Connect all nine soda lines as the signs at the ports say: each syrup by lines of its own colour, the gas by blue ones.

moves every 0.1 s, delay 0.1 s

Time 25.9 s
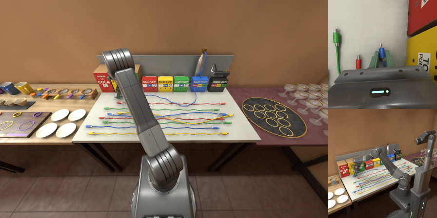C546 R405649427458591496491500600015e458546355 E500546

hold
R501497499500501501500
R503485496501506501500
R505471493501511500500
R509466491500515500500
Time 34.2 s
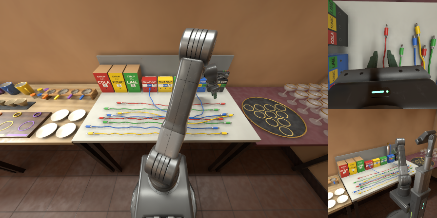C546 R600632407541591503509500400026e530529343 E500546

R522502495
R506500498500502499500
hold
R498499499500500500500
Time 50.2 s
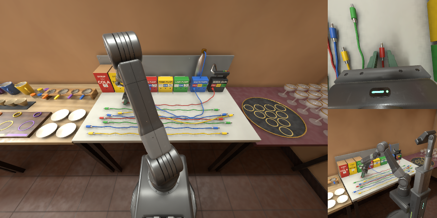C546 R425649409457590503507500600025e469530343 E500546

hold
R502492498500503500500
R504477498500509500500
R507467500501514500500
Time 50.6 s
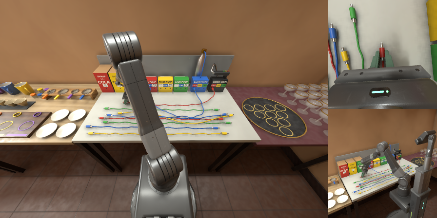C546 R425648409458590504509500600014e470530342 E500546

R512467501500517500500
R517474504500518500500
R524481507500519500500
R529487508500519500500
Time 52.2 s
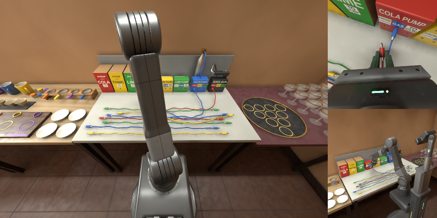C546 R470632423484590540593500537014e486518329 E500546

R528507511500517500500
R521508512500516500500
R513509513501514500500
R506510513501510500500
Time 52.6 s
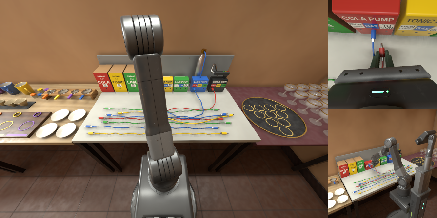C546 R481635428495590543599501511014e487520334 E500546

R502509514500506500500
R500507511500503500500
R500503505
hold
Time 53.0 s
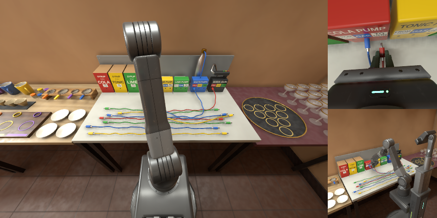C546 R483639434499590543600500500014e486524340 E500546

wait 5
R500499499
hold
hold
R499499503
R499499507499501499500
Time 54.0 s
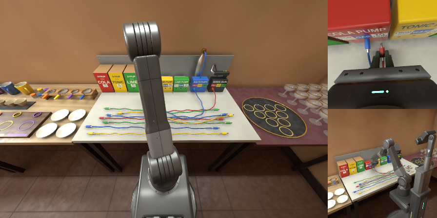C546 R483639434499590544600500500014e486524340 E500546

R499500509
R500500510501500500500
R501500510
R500500512502500500500
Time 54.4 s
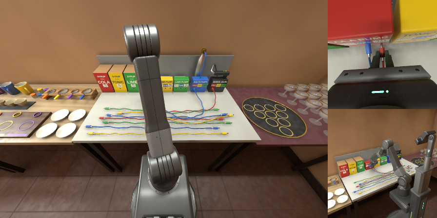C546 R482640438500590543600500500014e485526343 E500546

R500501512502500500500
R500501512
R500502514503500500500
R500502515
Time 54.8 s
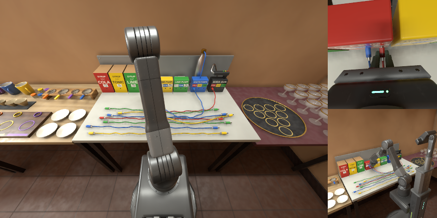C546 R482640441500590543600500500014e485527346 E500546

hold
R499502512
R499500504502499501500
R500498497500499501500
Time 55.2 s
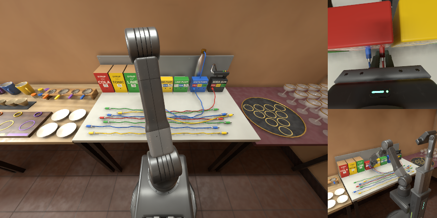C546 R482639442501590543600499499014e484528347 E500546

R500498495499500500500
hold
hold
R500498496500499500513
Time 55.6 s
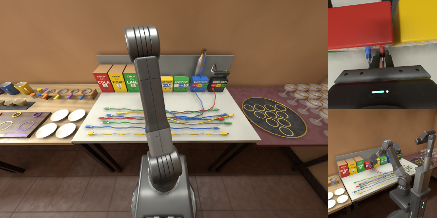C546 R482639440501591542600500499014e485527344 E500546

hold
hold
hold
R500496497500501500500
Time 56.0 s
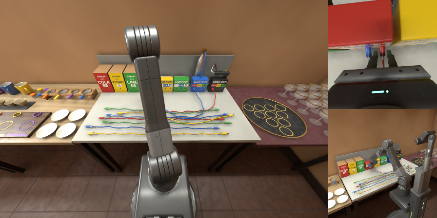C546 R482639440500591542600499500027e485527344 E500546

R502483488500504500500
R507469477500508500500
R523469472500513500500
R539479473500517500500
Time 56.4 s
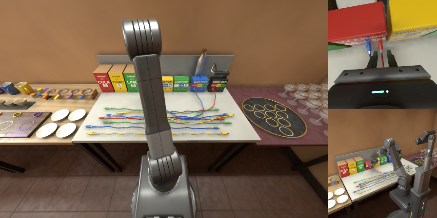C546 R484630433504590542600499491027e486522337 E500546

R549489476500518500500
R552494478500519500500
R553495479500519500500
R553495479500519500500
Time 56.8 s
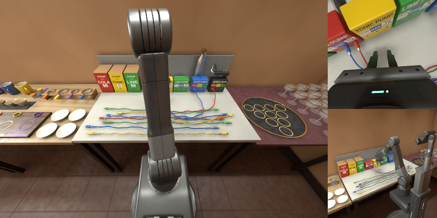C546 R505626423515591540593500464027e493517328 E500546

R553496479500519500500
R553499478500519500500
R552500479500519499500
R552501479500519499500
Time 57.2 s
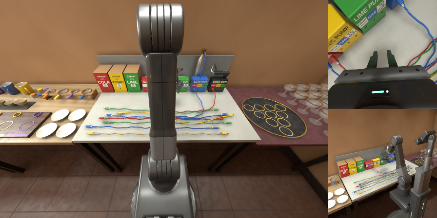C546 R528625414525591534580500440027e500515324 E500546

R552502479500518499500
R552504478500519500500
R552505478500519500500
R552507479500519499500
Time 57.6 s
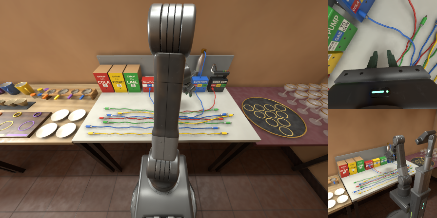C546 R551627405534591525559501420027e506515324 E500546

R551508479500519499500
R551509479500518499500
R551509479500518500500
R549508480500518500500
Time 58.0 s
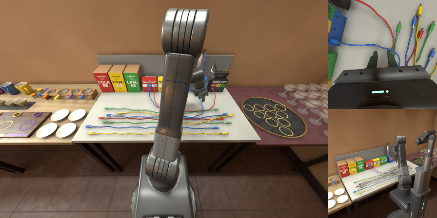C546 R573630396540591515535500406027e514517327 E500546

R544508481500517499500
R537506484500514499500
R521503491500508500500
R506500497
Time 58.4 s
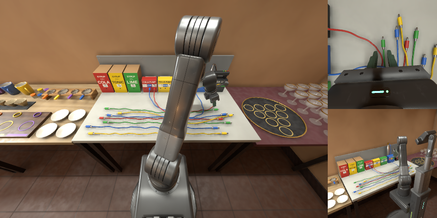C546 R591634388542591506513500401027e523520331 E500546

hold
hold
hold
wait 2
R498499500
